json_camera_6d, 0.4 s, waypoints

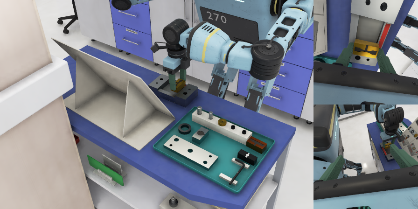R -1 -473 1356, 64 73 -22, -71 46 -54, 110. L 79 -82 1320, 7 78 62, 59 -53 60, 56. Base. Camera 839, -6 -77 -63
{"right": {"position": [-0.001, -0.473, 1.356], "rotation": [0.291, -0.504, -0.813, -0.707, 0.459, -0.538], "gripper": 0.110}, "left": {"position": [0.079, -0.082, 1.320], "rotation": [-0.801, -0.327, 0.501, 0.594, -0.530, 0.605], "gripper": 0.056}, "base": [0.000, 0.000, 0.000]}

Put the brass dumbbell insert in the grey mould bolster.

{"right": {"position": [-0.001, -0.473, 1.356], "rotation": [0.291, -0.504, -0.813, -0.707, 0.459, -0.538], "gripper": 0.110}, "left": {"position": [0.079, -0.077, 1.324], "rotation": [-0.801, -0.327, 0.501, 0.594, -0.530, 0.605], "gripper": 0.044}, "base": [0.000, 0.000, 0.000]}
